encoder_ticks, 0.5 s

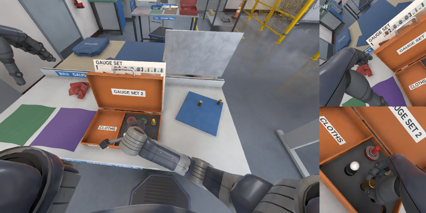R joints -37 27 -35 100 -14 -99 49, 329 152 61, 0 0 -100, 95 32 0, 12, tips 15 33 124, 25 60 125, 6 61 125, -10 43 56, -22 42 51. L joints 89 99 -38 98 99 -104 15, 368 400 413, 0 0 -100, -100 0 0, 96, tips 15 12 123, 21 -106 124, 4 -106 125, -13 -107 122, -28 -104 102. Torso joints 552. Base. Head 5 52. Camera 107 9 606, 61 5 -79, 9 -100 0
1625,2358,1645,3181,1891,922,2610,12,15,33,124,25,60,125,6,61,125,-10,43,56,-22,42,51,3063,3171,1614,3159,3169,870,2223,96,15,12,123,21,-106,124,4,-106,125,-13,-107,122,-28,-104,102,552,0,0,2048,2105,2640

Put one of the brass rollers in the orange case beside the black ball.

1627,2348,1643,3175,1886,936,2612,0,16,45,121,23,53,123,6,56,122,-10,43,56,-21,41,51,3063,3171,1614,3159,3169,870,2223,96,15,12,123,21,-106,124,4,-106,125,-13,-107,122,-28,-104,102,552,0,0,2048,2105,2640
